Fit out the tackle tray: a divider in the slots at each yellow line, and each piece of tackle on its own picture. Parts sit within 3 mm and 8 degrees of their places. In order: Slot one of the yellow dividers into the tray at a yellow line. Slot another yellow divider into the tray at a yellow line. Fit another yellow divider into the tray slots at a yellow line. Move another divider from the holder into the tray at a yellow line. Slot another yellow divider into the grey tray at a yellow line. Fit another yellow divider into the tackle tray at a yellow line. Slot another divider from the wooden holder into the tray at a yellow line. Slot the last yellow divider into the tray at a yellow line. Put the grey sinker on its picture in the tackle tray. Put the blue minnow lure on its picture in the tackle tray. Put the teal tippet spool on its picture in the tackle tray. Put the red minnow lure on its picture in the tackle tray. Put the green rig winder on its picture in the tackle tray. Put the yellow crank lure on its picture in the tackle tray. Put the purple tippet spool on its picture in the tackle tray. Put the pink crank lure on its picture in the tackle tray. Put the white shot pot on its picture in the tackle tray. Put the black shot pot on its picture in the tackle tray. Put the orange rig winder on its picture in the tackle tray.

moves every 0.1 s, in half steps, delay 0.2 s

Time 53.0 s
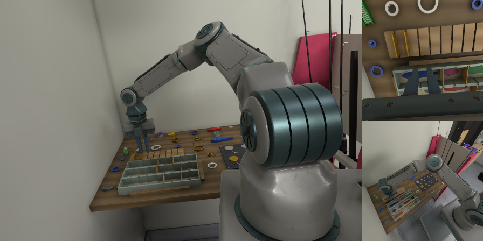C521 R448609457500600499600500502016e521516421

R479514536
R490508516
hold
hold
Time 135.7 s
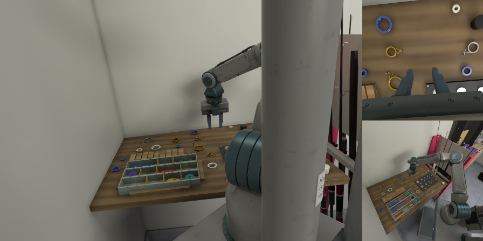C521 R532605490499599516600501502037e584521413

R615502541492500498500
R617502535492500500500
R620502530494500500500
R623504520494500499500
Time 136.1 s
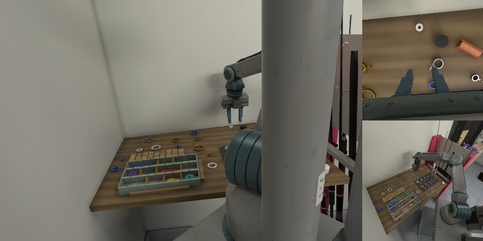C521 R556605500500599511600500502037e589529413

R622508514492500498500
R621514510492500498500
R620518505492500500500
R612520499494500499500
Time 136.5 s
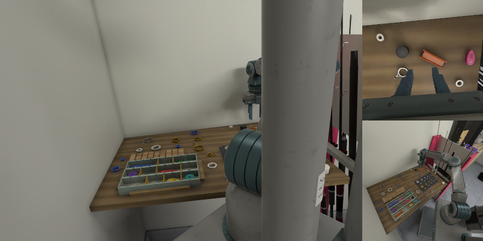C521 R582606504500600505600500503037e593537414

R596520497494500499500
R566516498
R539512499498500500500
R519506499
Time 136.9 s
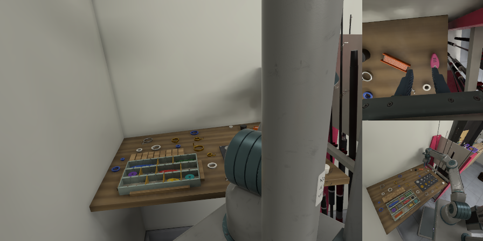C521 R604610504499600501600501503037e593545417

hold
hold
hold
R500512502500498500500
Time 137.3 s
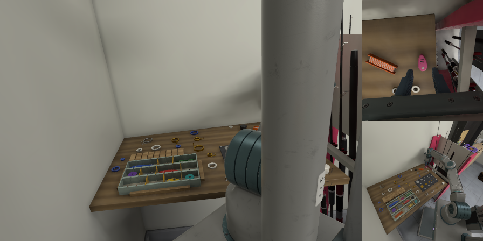C521 R608612504500600500600500503037e593547417

R501526504500498500497
R499538506500498500500
R499542504500498500497
R500532502
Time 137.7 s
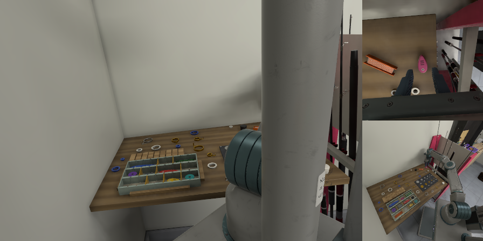C521 R608615505500600500600500504034e592550418

R500520500
R500508500
hold
hold
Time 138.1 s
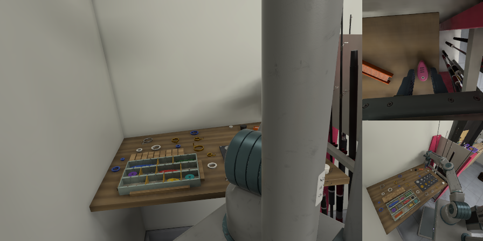C521 R608621505500600500600500505032e592552419

R498498500500500500497
R498498500500500500496
hold
R500500500500500500497
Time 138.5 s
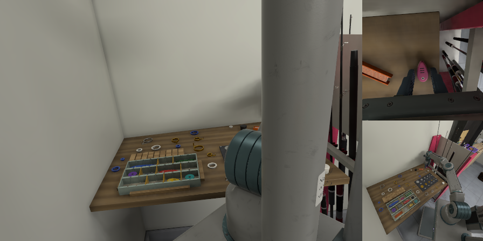C521 R608621505500600500600500505031e592552419

hold
R500500500500500500497
hold
R500500500500500500497
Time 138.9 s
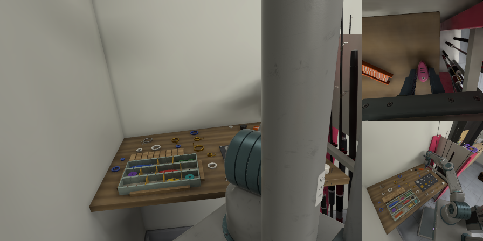C521 R608621505500600500600500505023e592552419

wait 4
R500488500
R500474500
R500460500
R498452500
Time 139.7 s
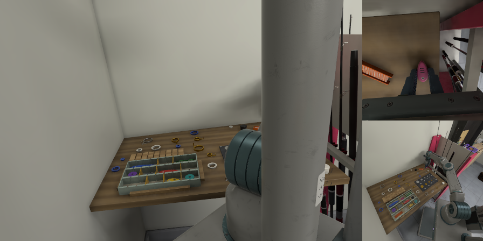C521 R608621505500600500600500505022e592552419

R483452502500506500500
R464456505500512500500
R432466510500522500500
R404476511500530500500
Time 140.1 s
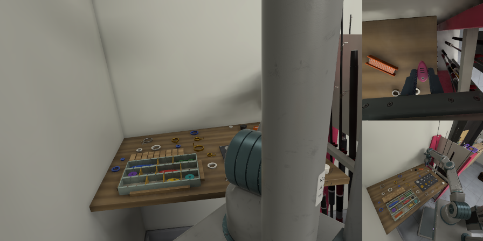C521 R606610506500600500600500502022e591546419

R387488509500536500500
R382494504500540500500
R380498495500540500500
R380500487500540500500
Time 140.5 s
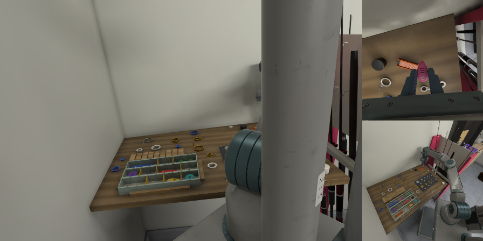C521 R588606507500600500599500483022e588540419

R384500477500540500500
R386498470500538500500
R386498459500538500500
R390498454500538502500
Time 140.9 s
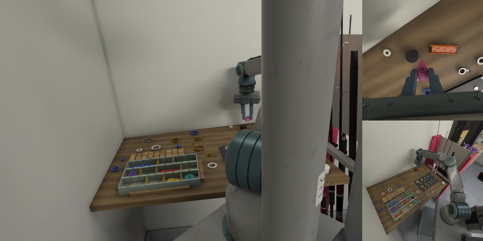C521 R563606505500600500589500455022e584533420

R392500446500536502500
R395500441500536500500
R399498436500534500500
R399498434500534502500
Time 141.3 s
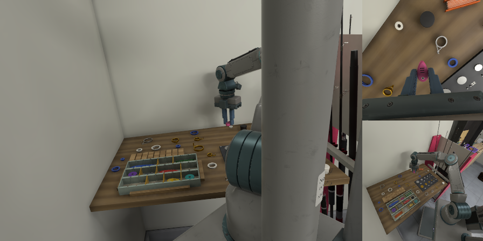C521 R537606493500600500572500431022e577521418

R401498432500534502500
R402500430500532500500
R403500426500532500500
R403500426500532500500
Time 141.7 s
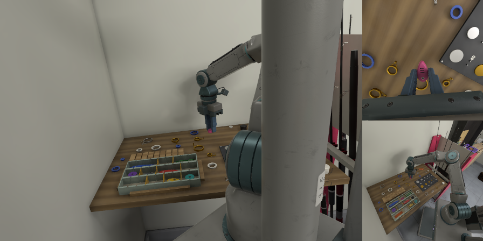C521 R516606479500600501553500415022e568512417

R405502427500532502500
R405506427500532502500
R403512426498534500500
R402518428500532500500
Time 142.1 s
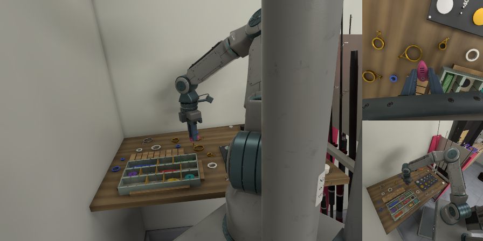C521 R496607463500600501532501405022e556505416

R411520437500530500500
R424520448500526500500
R447516466500518502500
R466510479500512502500
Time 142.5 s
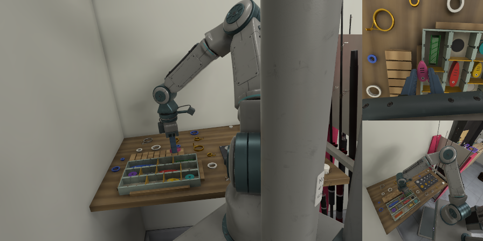C521 R477610449500600500510500400022e541502417

R486504490
hold
hold
hold
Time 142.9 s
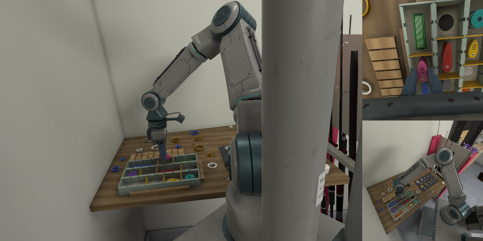C521 R471612445500600500502500400022e537502418

R500506500
R498512500
R500522500
R500530500e496520516
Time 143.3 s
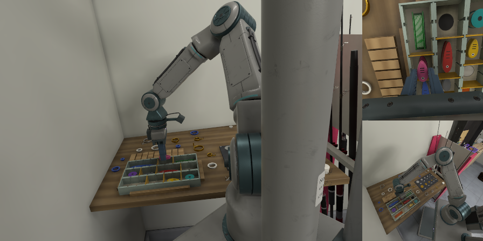C521 R471613445500600500502500400022e537503418

R500532500
R500528500
R500518500
R500510500500500500503
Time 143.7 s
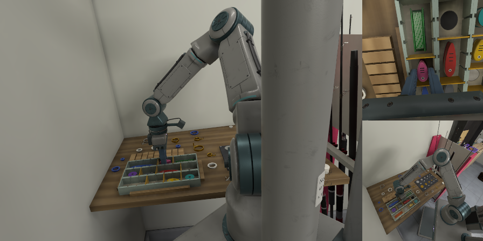C521 R470618445500600500502500400022e536506421

hold
hold
hold
hold
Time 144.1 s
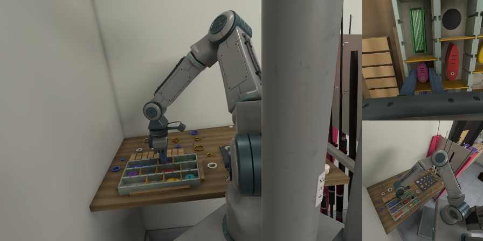C521 R470621445500600500502500400025e536507422

hold
R500488500
R500474500
R500462498
R502454499
R519452499500500498500
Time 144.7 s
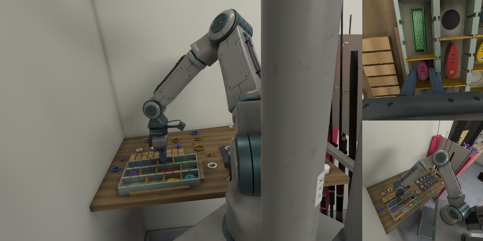C521 R470618445500600500502500400025e537505420

R538454497
R573466496499500496500
R602476495500500494521
R622486491500500494500
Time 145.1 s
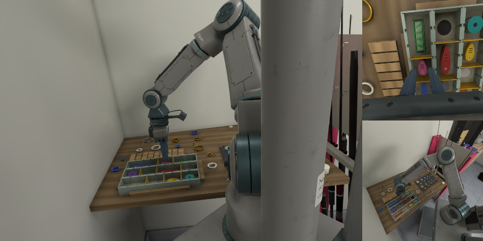C521 R474609444501600501502501400025e541500415

R626494490500500494500
R629500489500500492500
R629500487500500492500
R628500482500500494500
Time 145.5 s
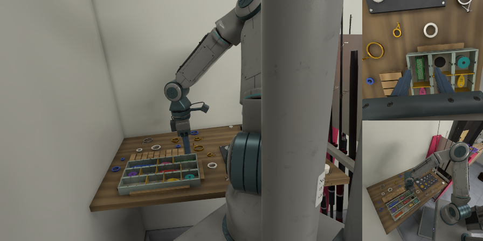C521 R498606443505600501502500400046e554493405

R629500480500500494500
R629500479500496492500
R626498476500490492500
R625498471500480494500
